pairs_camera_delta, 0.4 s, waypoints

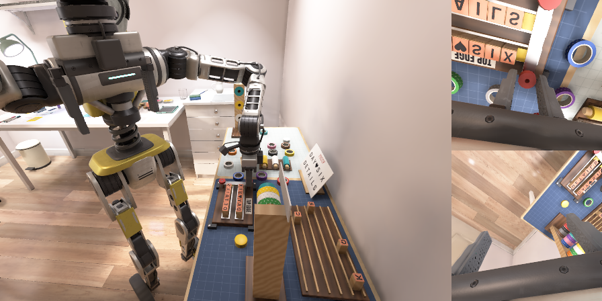R -179 -62 353, 5 86 51, 70 -39 59, 110. L 84 104 736, 5 86 51, 10 -51 85, 30. Base. Camera 526, -5 -86 -51

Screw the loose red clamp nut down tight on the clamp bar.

R: position x=+0 y=+0 z=+0 | L: position x=+0 y=+0 z=+1 rotation rx=-2.8 ry=-39.8 rz=-24.0 | base forward=-1 left=+0 turn_left=+0.0
